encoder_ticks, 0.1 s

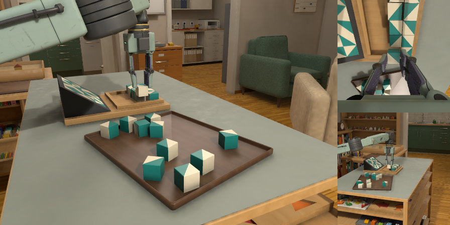R joints 18 106 -86 85 -74 95 -22, 729 245 93, 0 0 -100, 100 0 0, 31. Torso joints 578. Base. Camera 472 -538 272, 38 86 -33, 91 -41 -2
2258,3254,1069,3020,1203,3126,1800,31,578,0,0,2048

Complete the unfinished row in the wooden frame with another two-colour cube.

2247,3244,1058,3011,1193,3117,1798,28,578,0,0,2048
